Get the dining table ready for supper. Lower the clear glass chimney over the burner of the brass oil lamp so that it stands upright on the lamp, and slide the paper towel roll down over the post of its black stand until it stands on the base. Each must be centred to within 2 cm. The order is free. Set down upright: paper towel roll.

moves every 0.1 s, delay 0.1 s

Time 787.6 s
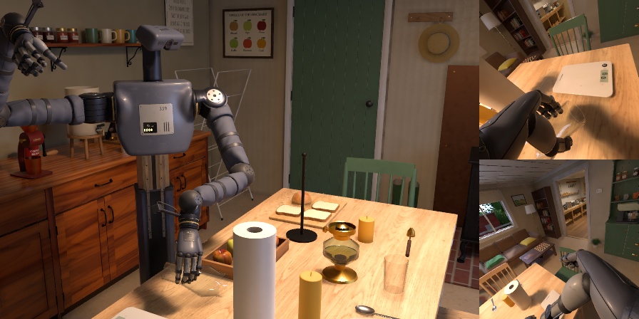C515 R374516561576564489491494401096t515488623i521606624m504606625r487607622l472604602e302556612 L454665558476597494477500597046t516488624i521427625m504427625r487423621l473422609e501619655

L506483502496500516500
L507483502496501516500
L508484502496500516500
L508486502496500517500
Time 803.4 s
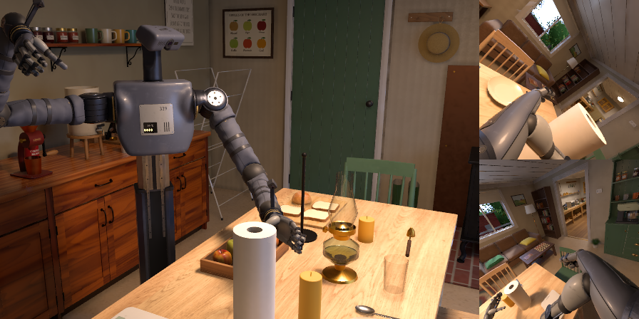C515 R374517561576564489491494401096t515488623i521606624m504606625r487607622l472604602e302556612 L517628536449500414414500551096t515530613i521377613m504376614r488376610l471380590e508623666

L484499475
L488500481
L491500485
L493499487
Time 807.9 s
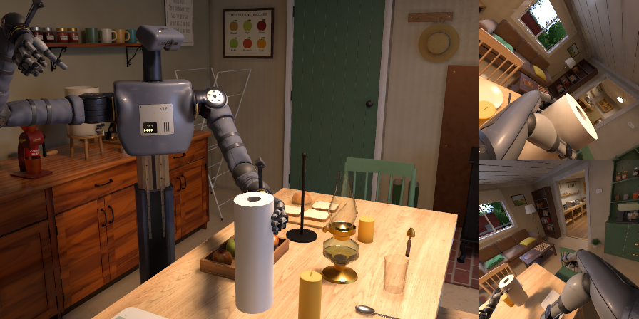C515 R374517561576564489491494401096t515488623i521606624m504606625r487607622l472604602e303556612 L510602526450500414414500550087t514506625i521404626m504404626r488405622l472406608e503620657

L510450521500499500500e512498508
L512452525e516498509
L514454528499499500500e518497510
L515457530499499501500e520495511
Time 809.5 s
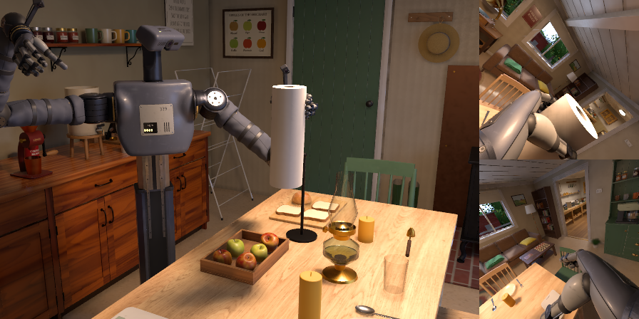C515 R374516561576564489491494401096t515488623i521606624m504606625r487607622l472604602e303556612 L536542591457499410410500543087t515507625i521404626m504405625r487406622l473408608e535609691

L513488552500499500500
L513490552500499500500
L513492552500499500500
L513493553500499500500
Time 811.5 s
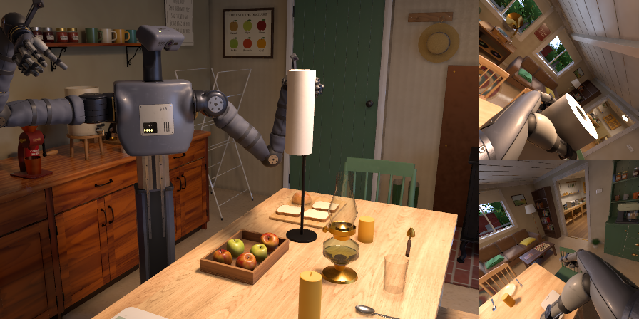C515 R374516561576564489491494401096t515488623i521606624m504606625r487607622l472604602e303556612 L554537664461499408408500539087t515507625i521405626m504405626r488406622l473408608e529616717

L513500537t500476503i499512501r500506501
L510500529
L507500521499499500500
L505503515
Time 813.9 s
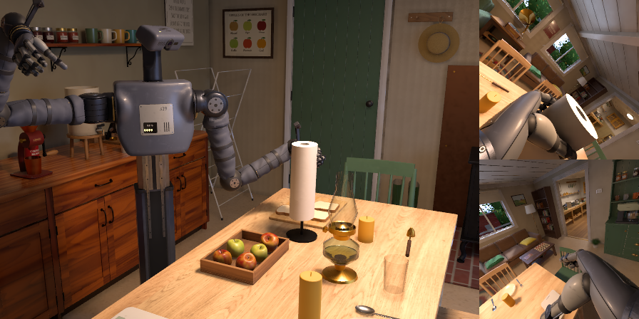C515 R374516561576564489491494401096t515488623i521606624m504606625r487607622l472604602e303556612 L560611680462498408408500538087t515507625i520405626m504405626r487406623l473408608e486640709

L500535500
L500526500501500500500
L499517500
L500511500
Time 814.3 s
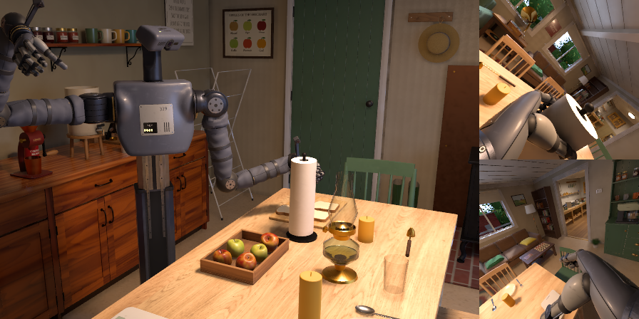C515 R374516561576564489491494401096t515488623i521606624m504606625r487607622l472604602e303556612 L560623680462499408408500538087t515507625i520405626m504405626r487406623l473408608e483641708

L500509500
L500506500
hold
hold
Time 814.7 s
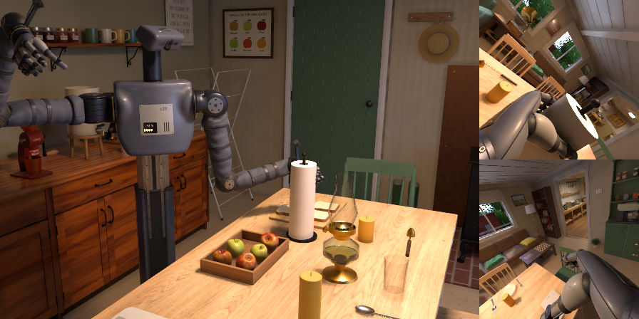C515 R374516561576564489491494401096t515488623i521606624m504606625r487607622l472604602e303556612 L560626680462499408408501538087t516507625i520405626m504405626r488406623l473408608e482641708

hold
Lt498482503i500508501m500507501r500503500
Lt499494501i500503500m500503500r500501500l500499500
Lt500501500i500499500m500499500r500499500
Lt500502499i500498500m500498499r500498500l500498499
Lt500501500i500497501m500497500r500497500l500497499
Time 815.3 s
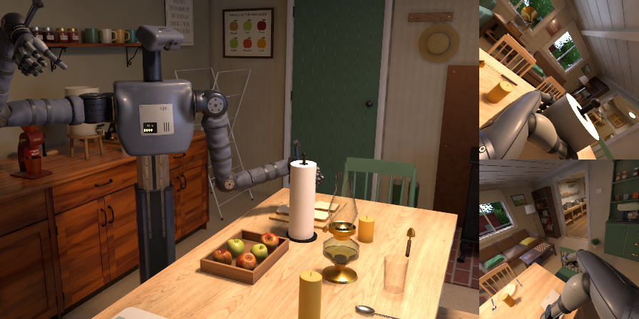C515 R374516561576564489491494401096t515488623i521606624m504606625r487607622l472604602e303556612 L560626680462499408408500538093t516511623i521403626m505403626r488405622l473407608e482641708

Lt499502499i500499500m500496500r500497500l500496498
Lt500511494i500489496m500483496r500485496l499485492
Lt499519489i500480490m500481492r500476490l499477484
Lt499524483i500473484m500477486r500470483l497474480
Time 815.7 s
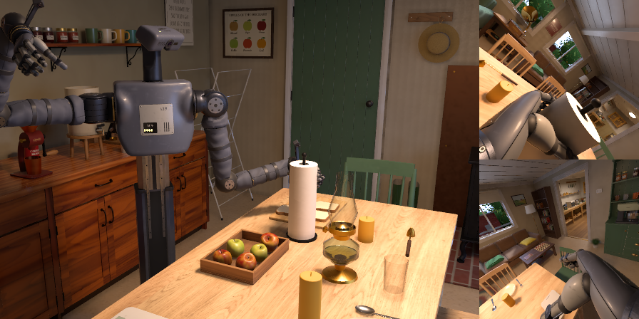C515 R374516561576564489491494401096t515488623i521606624m504606625r487607622l472604602e303556612 L560626680462499408408500538096t516521619i521393623m504389622r488390619l473394601e482641708

Lt499516487i500481488m500481486l498484486
Li500491493
L502496506i500494495l499496495
L506491514i500496496r500499499l499497496
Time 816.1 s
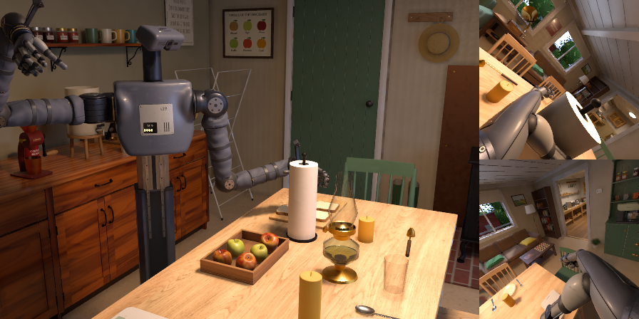C515 R374516561576564489491494401096t515488623i521606624m504606625r487607622l472604602e303556612 L560625681462499408408500538096t515537606i521374610m504370609r488370605l470378587e483641709

L511484524
L514479534
L517474539e520488537
L517473541e521485540
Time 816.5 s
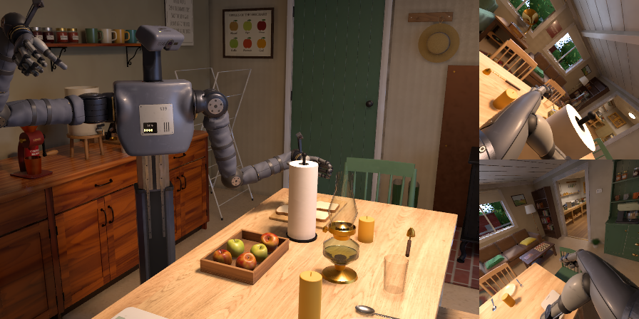C515 R374517561576564489491494401096t515488623i521606624m504606625r487607622l472604602e303556612 L566617695462499408408500538096t515537606i521370607m504370608r488369605l470377586e490638720

L516469540
L515465537
L514463532e518479535
L513463528e515478534
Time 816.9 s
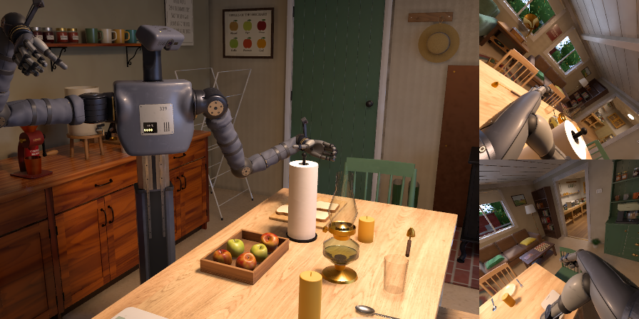C515 R374517561576564489491494401096t515488623i521606624m504606625r487607622l472604602e302556612 L572602711462499408408500538096t515537606i521370607m504370608r488369605l470377586e500629735

L510469523
L506477516
L504486509
hold
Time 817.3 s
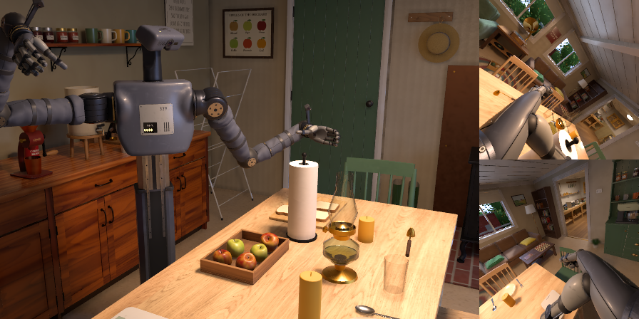C515 R374516561576564489491494401096t515488623i521606624m504606625r487607622l472604602e302556612 L576592718462500408408500538096t515537606i521370607m504370608r488369605l470377586e505623742

hold
hold
hold
hold
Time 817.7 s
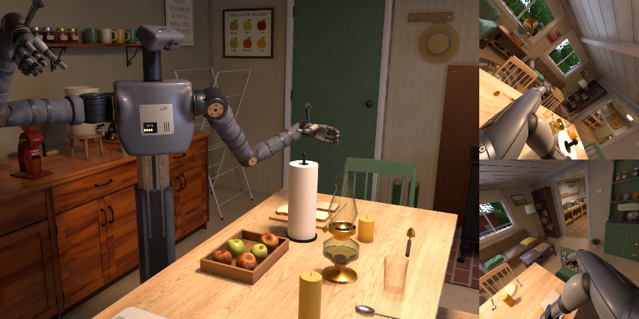C515 R374516561576564489491494401096t515488623i521606624m504606625r487607622l472604602e302556612 L576591719462499408408500538096t515537606i521370607m504370608r488369605l470377586e505623742

hold
hold
hold
hold
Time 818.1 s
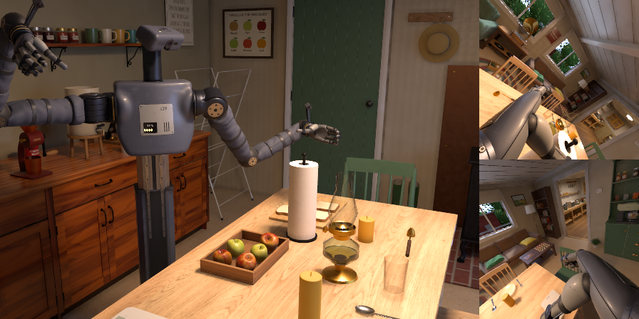C515 R374516561576564489491494401096t515488623i521606624m504606625r487607622l472604602e302556612 L576591718462499408408500538096t515537606i521370607m504370608r488369605l470377586e505623742

done
